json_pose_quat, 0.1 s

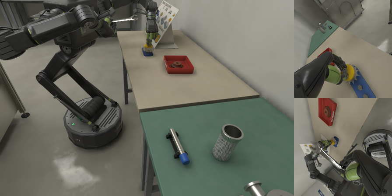R 342 -131 1104, -24 96 15, 27 21 -94, 1, tips 16 38 124, 24 55 126, 6 54 125, -10 43 55, -22 42 50. L 457 133 934, 0 0 -100, -41 91 0, 13, tips 17 -32 125, 23 -61 126, 6 -59 125, -10 -43 56, -22 -41 51. Base. Camera 793 -919 1325, -23 75 -61, 94 33 4
{"right": {"position": [0.342, -0.131, 1.104], "rotation": [0.757, -0.626, -0.183, -0.027], "gripper": 0.001, "thumb": [0.016, 0.038, 0.124], "index": [0.024, 0.055, 0.126], "middle": [0.006, 0.054, 0.125], "ring": [-0.010, 0.043, 0.055], "little": [-0.022, 0.042, 0.050]}, "left": {"position": [0.457, 0.133, 0.934], "rotation": [0.002, 0.208, -0.978, 0.002], "gripper": 0.013, "thumb": [0.017, -0.032, 0.125], "index": [0.023, -0.061, 0.126], "middle": [0.006, -0.059, 0.125], "ring": [-0.010, -0.043, 0.056], "little": [-0.022, -0.041, 0.051]}, "base": [0.000, 0.000, 0.000]}

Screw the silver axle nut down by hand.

{"right": {"gripper": 0.000, "thumb": [0.017, 0.051, 0.120], "index": [0.022, 0.044, 0.122], "middle": [0.006, 0.049, 0.123], "ring": [-0.010, 0.043, 0.056], "little": [-0.022, 0.042, 0.051]}, "left": {"position": [0.457, 0.132, 0.935], "rotation": [0.002, 0.015, -1.000, 0.001], "gripper": 0.000, "thumb": [0.017, -0.046, 0.121], "index": [0.022, -0.053, 0.123], "middle": [0.006, -0.057, 0.123], "ring": [-0.010, -0.042, 0.056], "little": [-0.021, -0.041, 0.051]}}
